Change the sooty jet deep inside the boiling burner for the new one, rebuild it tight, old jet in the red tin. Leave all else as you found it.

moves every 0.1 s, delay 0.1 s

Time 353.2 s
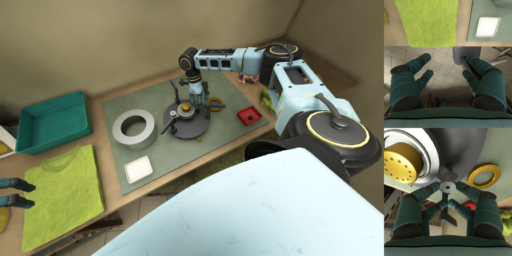C559 R512636366526595483546503589026t518479630i519521630m481508627r481492626e561563336 L399590252502600501589498546062t519539631i519461631m481461631r481539631e386549177 E466559

Rm500510502r500491502
R501499499t500499501i500501501m500512504r500489504
R501489500500499501500m500511504r500489504
R502475502501497501500t500497501i500503501m500509503r500490503
R505473518502485505500t500486500i500514500m500518501r500481501
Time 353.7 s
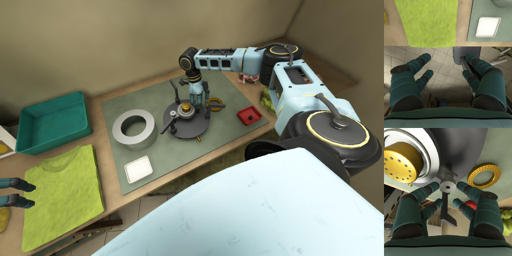C559 R512635366526595483546503589031t518476631i519524631m481519630r481481630e561563336 L399590252502600501589498546062t519539631i519461631m481461631r481539631e386549177 E466559

R510481537504470509500t500474500i500526500m500528501r500472501
R523495549504455514500t500467500i500534500m500535500r500465500
R538507549504445518500
R551520537502444518500m500516499
R557530523501449517500
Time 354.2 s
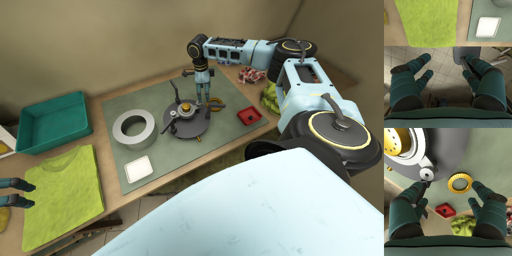C559 R518629380516599496503504600096t518443632i519555632m481554632r481445632e568560335 L399590252502600501589497546062t519539631i519461631m481461631r481539631e386549177 E466559

R547544511500463512500e527508486
R530556504500478507500e506513495
R513557501500490503500r500499500
R504549499
R501532498
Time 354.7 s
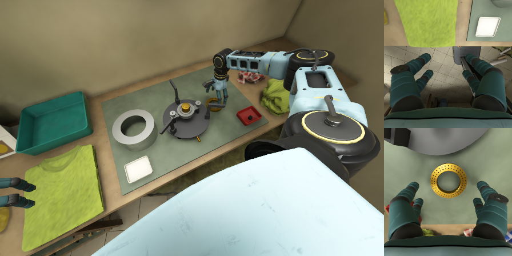C559 R533648387500600499454500589106t518439631i519561631m481561631r481439631e576564331 L398590252502600501589498546062t519539631i519461631m481461631r481539631e385549177 E466559

hold
R501505498
hold
hold
hold
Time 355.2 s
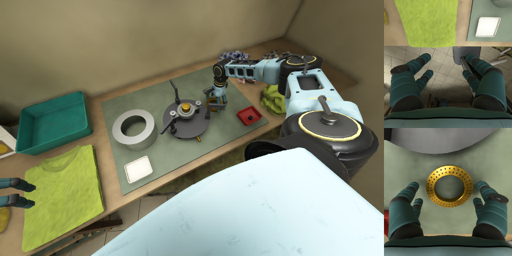C559 R534656387500600500453500588106t518439631i519561631m481561631r481439631e574567331 L399590252502600501589498546062t519539631i519461631m481461631r481539631e386549177 E466559

hold
hold
R500498499
R499498499
hold
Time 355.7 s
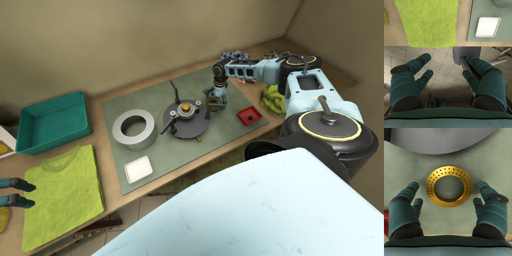C559 R534656387500600500453500588106t518439631i519561631m481561631r481439631e574567331 L399590252502600501589498546062t519539631i519461631m481461631r481539631e386549177 E466559

hold
hold
R501504500
R501508501
R501512501
R500512501
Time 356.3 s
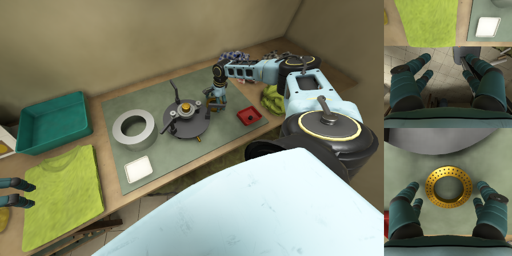C559 R534657387500600500453500588106t518439631i519561631m481561631r481439631e574568331 L399590252502600501589498546062t519539631i519461631m481461631r481539631e386549177 E466559

R500510500
hold
R500502499
hold
Rt500505500i500495500m500495500r500506500
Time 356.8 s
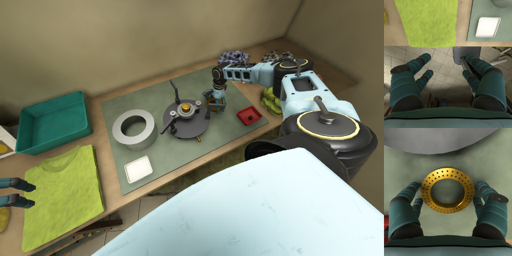C559 R534661387500600500453500588106t518439631i519561631m481561631r481439631e572570331 L399590252502600501589498546062t519539631i519461631m481461631r481539631e386549177 E466559

Rt500506501i500496501m500496501r500505502
Rt500514502i500478503m500479503r500522503
Rt500503500i500496500m500497500r500504500
Rt500496498i500503498m500503498r500495498
Rt500510501i500484501m500484501r500516501
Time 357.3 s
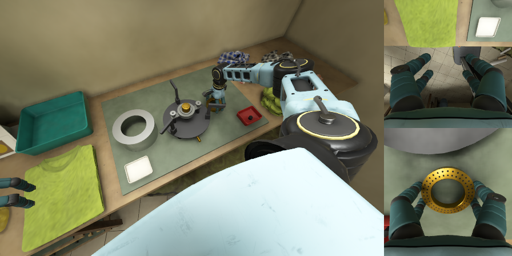C559 R534661387500600500453500588091t518446632i519554632m481554632r481446632e572570331 L399590252502600501589498546062t519539631i519461631m481461631r481539631e386549177 E466559

Rt500527500i500460498m500460498r500540498
Rt500537497i500446490m500446490r500555490
hold
Ri500447489
Rm500447489
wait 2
R501485499
R501469499
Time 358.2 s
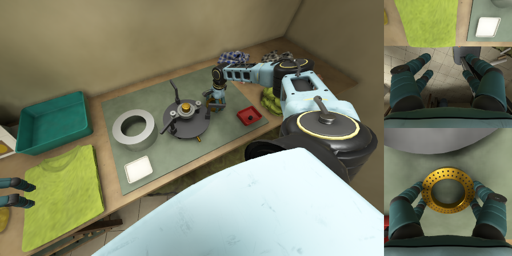C559 R534661387500600500453500588085t519450632i519551632m481551632r481449632e572570331 L399590252502600501589498546062t519539631i519461631m481461631r481539631e386549177 E466559

R500448499
R498435498
R488430496e512476499
R475434494e501480503
R457447491e486487509
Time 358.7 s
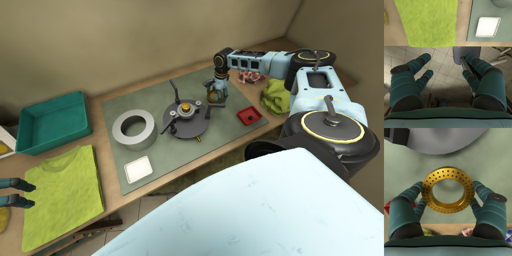C559 R532642387499600500453499588085t519450632i519551632m481551632r481449632e578562330 L399590252502600501589498546062t519539631i519461631m481461631r481539631e386549177 E466559

R443461488e476492512
R436472480e470494514
R437478471
R443480459
R451484450
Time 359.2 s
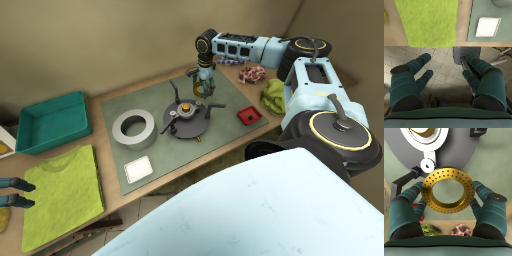C559 R511626381500600500453500589085t519450632i519551632m481551632r481449632e571558334 L399590252502600501589498546062t519539631i519461631m481461631r481539631e386549177 E466559

R460496446
R467510450
R478523464
R488527480
R497520491
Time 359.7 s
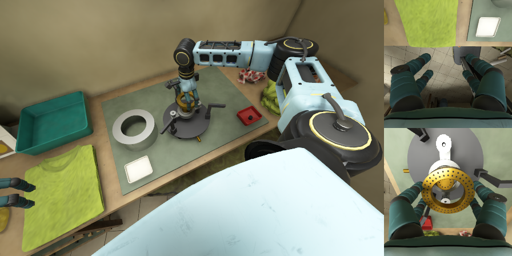C559 R494626362500600501453500589085t519450632i519551632m481551632r481449632e565559336 L399590252502600501589498546062t519539631i519461631m481461631r481539631e386549177 E466559

hold
R502502498
hold
hold
hold
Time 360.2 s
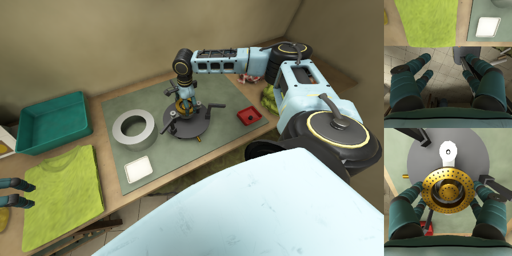C559 R493631360500600500453500588085t519450632i519551632m481551632r481449632e564562335 L399590252502600501589498546062t519539631i519461631m481461631r481539631e386549177 E466559

R500500499
R500501499
R500502499
R500504499
R500505499
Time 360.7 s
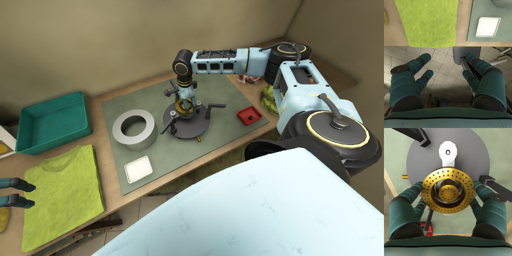C559 R493632360500600500453500588085t519450632i519551632m481551632r481449632e564562335 L399590252502600501589498546062t519539631i519461631m481461631r481539631e386549177 E466559

R500505499
R501505499t500533497m501448490r501551490
R501505499
R501506499
R501506499e497499501
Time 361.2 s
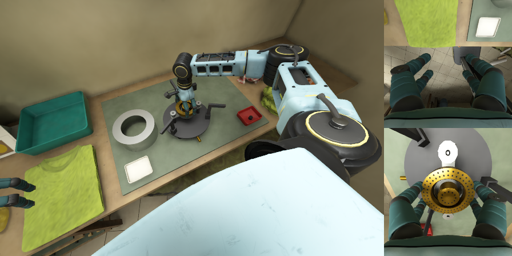C559 R493635360500600500453500588085t519450632i519551632m481551633r481449632e564563335 L399590252502600501589498546062t519539631i519461631m481461631r481539631e386549177 E466559

R501505500t500517500i500472499m500473499r500527499
Rt499500500i500499500m500499500r500499500
R501500499t500498500i500502500m500502500r500498500
Rt500496500i500504500m500504500r500496500
Rt500494500i500506500m500506500r500495500
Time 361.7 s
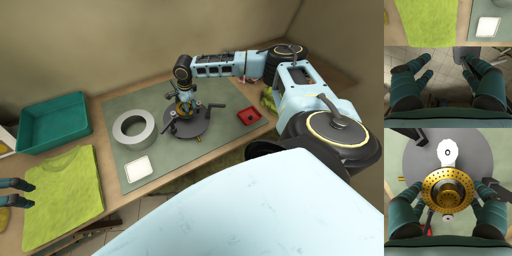C559 R493637360500600500453500588091t519447631i519554632m481554632r481446632e563563336 L399590252502600501589498546062t519539631i519461631m481461631r481539631e386549177 E466559

Rt500493500i500506500m500507500r500494500
Rt500496500i500503499m500503499r500496499
Rm500501499
Ri500500499
hold
Ri500501500
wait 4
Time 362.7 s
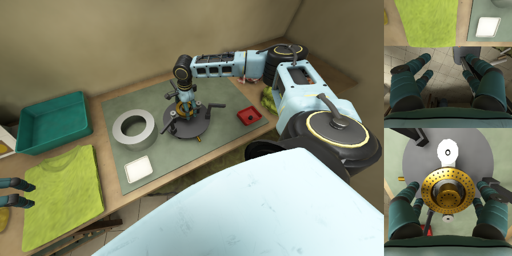C559 R493637360500600500453500588104t519440631i519560631m481560631r481440631e563563336 L399590252502600501589498546062t519539631i519461631m481461631r481539631e386549177 E466559

R501500499
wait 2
R500484499501499500500 L503508511501500497500t500497500i500505500m500505500r500495500
R496469498502495501500t500505500i500494500m500494500r500506500 L505517525503500495500t500485498i500523496m500522496r500478496
R482460494505480504500t500511500i500488500m500488500r500512500 L507528541505500491500t500496499i500506499m500506499r500494499
R465465488509462508500t500511500i500488500m500488500r500512500 L509535552506500489500t500483496i500524494m500524494r500476494
R451478484511447512500t500511500i500489500m500489500r500511500 L509539559507500488500t500504501i500492501m500492501r500508501
R443492482512439515500t500511500i500489500m500489500r500512500e485502503 L510541561508500487500
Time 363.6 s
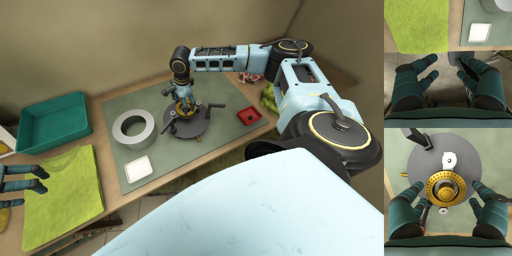C559 R488626358495600504438494578085t519450631i519551631m481550631r481450631e563560336 L400598264511599505588488546037t519528630i519476629m481476629r481524629e383550186 E466559

R440502482509435518500t500511500i500489500m500489500r500512500e481506503 L510541562509500487500
R440506482506434520500t500510500i500489500m500490500r500510500e478511502 L511541561509500487500
R440510482502434521500t500508499i500487499m500487499r500512499e470517501 L511542561508500487500
R443514484499438521500t500503500i500496500m500496500r500503500 L511541561508499488500
R456521488497453517500t500510499i500486498m500486498r500515498 L511538559508499489500
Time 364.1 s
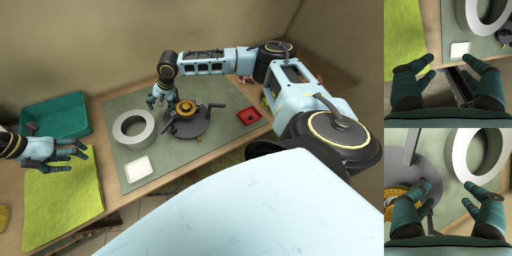C559 R462626351467595498405467498054t519465631i519535631m481535631r481466631e555562337 L405615290530594514584467544051t519534631i519467631m481466631r481534631e381556206 E466559

R472525493498470511500t500499500i500501500m500502500r500498500 L510534555507499491500
R488520496499486506500t500498500i500503500 L509527549505499494500
R497511497 L509521543504499496500
L509516540
R501501499 L508513538
